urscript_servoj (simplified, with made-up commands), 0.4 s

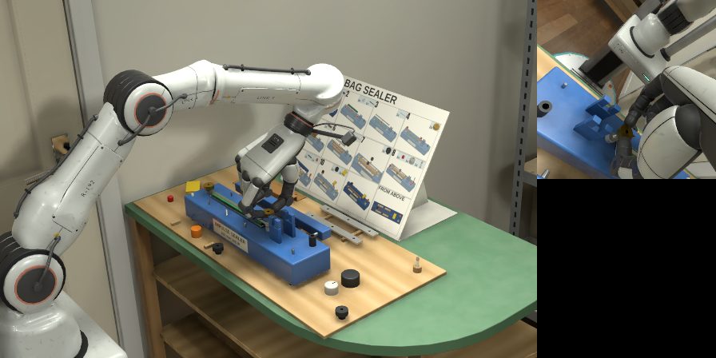R joints 3 40 66 -54 149 113, 581 -8 102, -3 19 -98, -100 0 3, 8, tips 25 46 154, 26 86 156, 9 64 90, -14 61 80, -32 59 73. Torso joints 457. Base. Camera -321 -1293 960, 52 73 -44, 80 -60 -5
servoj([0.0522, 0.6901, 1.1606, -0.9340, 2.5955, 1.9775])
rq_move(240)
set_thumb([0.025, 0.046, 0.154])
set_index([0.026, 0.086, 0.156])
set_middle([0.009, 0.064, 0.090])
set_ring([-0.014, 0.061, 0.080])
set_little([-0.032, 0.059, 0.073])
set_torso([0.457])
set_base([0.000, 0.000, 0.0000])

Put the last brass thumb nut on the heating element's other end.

servoj([0.0521, 0.6950, 1.1738, -0.9164, 2.5617, 2.0050])
rq_move(255)
set_thumb([0.026, 0.048, 0.153])
set_index([0.026, 0.084, 0.155])
set_middle([0.009, 0.063, 0.092])
set_ring([-0.014, 0.060, 0.082])
set_little([-0.031, 0.058, 0.075])
set_base([0.000, 0.000, -0.0001])
